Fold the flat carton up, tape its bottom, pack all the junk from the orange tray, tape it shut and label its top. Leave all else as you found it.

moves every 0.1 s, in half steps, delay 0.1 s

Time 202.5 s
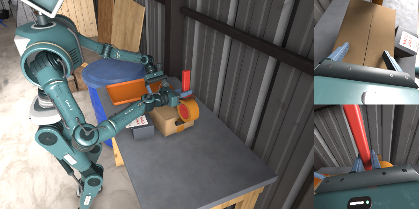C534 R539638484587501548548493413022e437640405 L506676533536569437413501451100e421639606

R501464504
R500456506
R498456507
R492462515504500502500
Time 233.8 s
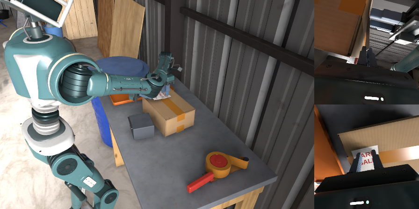C534 R513675538500600500552500415030e495621465 L494673523591514461513401494008e371652560

hold
L499500499
L494500497
R500502500 L482500489
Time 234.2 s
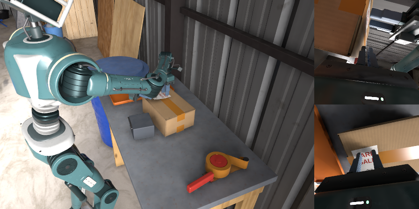C534 R513675538500600500552500415030e495621465 L494673523591514461513401494008e371652560

L471500480
R500506500 L463498474504500507500
R499510501 L460500474505500514500
R499510499 L468518486506500516500
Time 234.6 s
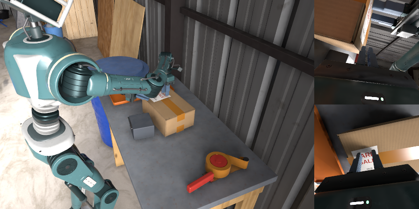C534 R513676538500600500552500415030e495621465 L488672519591516461515401493008e369648564

R499506499 L483534494506500516500
L501530501
L512518508501500504500
L508510506
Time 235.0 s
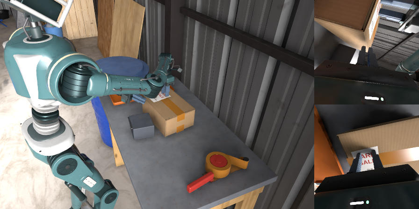C534 R513677538500600500552500415030e495622465 L484677518589527462524404489008e373637572

L504500504
hold
L501500501
hold
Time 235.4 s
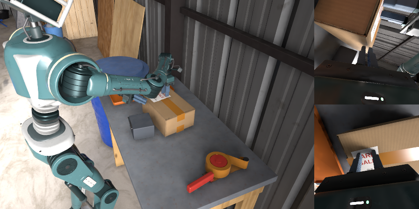C534 R513677538500600500552500415030e495622465 L485678518588527462525404490008e374637572

hold
R499506499
hold
R496506496
R481506488
R464508479
R455508471499500501500
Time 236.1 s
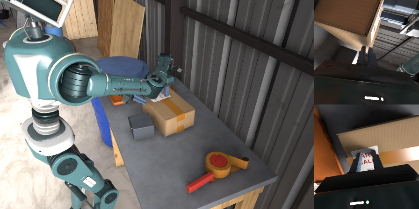C534 R511677537501600501552500415030e496622463 L485678518588527462525404490008e374637572

R452506471
R453508470
R453508472
R455506471
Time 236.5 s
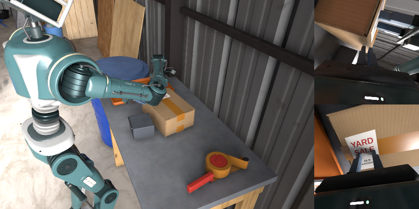C534 R503677532501600501552500415030e497626456 L485679518588528461526404490008e374637572

R455506471
R470508482
hold
hold
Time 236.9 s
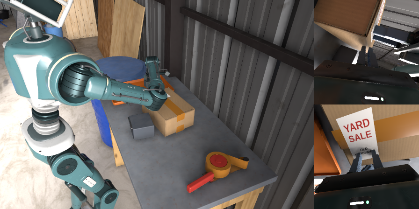C534 R495677527501600501552500415030e498629452 L485678518588528461526404490008e374637572

R497508497
R499500499499500501540 L501496501501500499540
R506468500 L489476494501500499540e501478516
R517428509499498501500 L474454483500500500540e503452530
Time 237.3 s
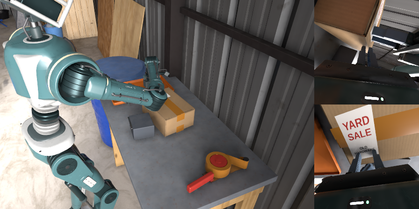C534 R494676527500600500552500415038e498629452 L485678518588527462525404489012e374637572

R535396520 L466432477500500500533e507430537
R550390530499500501500 L467416479e510418537
R561386537e509412546 L470406479e513408535
R558392537e504408545 L472408482e514402528
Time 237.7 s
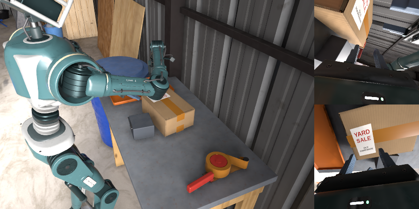C534 R503655532499600499553500415070e500619457 L478662514588527462525404489048e375624579

R537430523e499440528 L482442489e511434515
R512476508 L493480495
hold
hold
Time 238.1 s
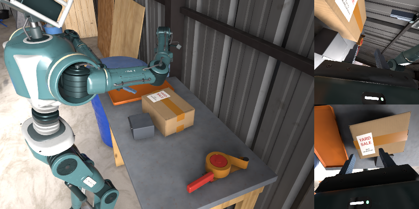C534 R509642536499600499553500415070e500606464 L475652512588528462525404489050e377610583

hold
hold
hold
R500502500
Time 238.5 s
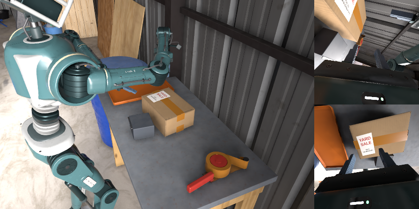C534 R509643535499600499553500415070e501606463 L475652512588528462525404489050e377610583

hold
hold
hold
hold
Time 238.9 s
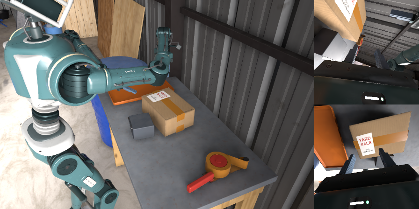C534 R509643535499600499553500415070e501606463 L475652512588528462525404489050e377610583

done
